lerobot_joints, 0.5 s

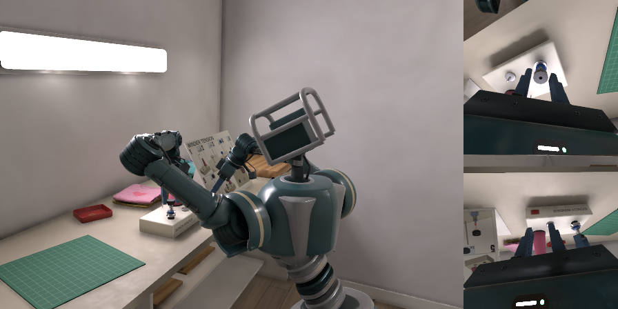R joints 107 19 -72 118 -94 88 -117, 367 44 134, 42 33 -85, -62 78 0, 31. L joints -33 138 52 107 128 -85 36, 400 209 120, 0 0 -100, 22 98 0, 35. Torso joints 223. Base. Camera -648 864 553, 73 -65 -21, -66 -75 3
{"right_j1.pos": 106.8, "right_j2.pos": 19.0, "right_j3.pos": -72.5, "right_j4.pos": 118.1, "right_j5.pos": -93.7, "right_j6.pos": 87.9, "right_j7.pos": -116.8, "right_grip.pos": 28, "left_j1.pos": -33.3, "left_j2.pos": 137.8, "left_j3.pos": 51.7, "left_j4.pos": 107.2, "left_j5.pos": 128.5, "left_j6.pos": -85.2, "left_j7.pos": 36.4, "left_grip.pos": 32, "t1.pos": 222.9, "forward.pos": 0.0, "left.pos": 0.0, "turn_left.pos": 0.0}

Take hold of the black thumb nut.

{"right_j1.pos": 106.8, "right_j2.pos": 18.9, "right_j3.pos": -72.5, "right_j4.pos": 118.1, "right_j5.pos": -93.7, "right_j6.pos": 87.9, "right_j7.pos": -116.8, "right_grip.pos": 28, "left_j1.pos": -32.9, "left_j2.pos": 138.0, "left_j3.pos": 51.2, "left_j4.pos": 107.0, "left_j5.pos": 128.9, "left_j6.pos": -85.0, "left_j7.pos": 95.8, "left_grip.pos": 32, "t1.pos": 222.8, "forward.pos": 0.1, "left.pos": 0.2, "turn_left.pos": 0.0}
